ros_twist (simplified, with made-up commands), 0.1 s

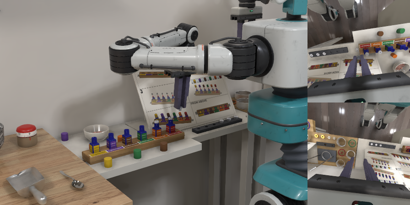R 450 -190 262, 0 0 -100, 0 100 0, 38. L 387 183 111, 14 0 -99, -2 100 -1, 15. Base. Camera -768 1040 554, 80 -52 -29, -55 -84 -2

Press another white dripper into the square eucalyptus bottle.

right_twist: {linear: {x: 0.000, y: 0.000, z: 0.000}, angular: {x: 0.00, y: 0.00, z: 0.00}}
right_gripper: {position: 0.038}
left_twist: {linear: {x: 0.004, y: 0.242, z: 0.000}, angular: {x: 0.00, y: 0.00, z: 0.00}}
left_gripper: {position: 0.000}
cmd_vel: {linear: {x: 0.000, y: 0.000}, angular: {z: 0.00}}
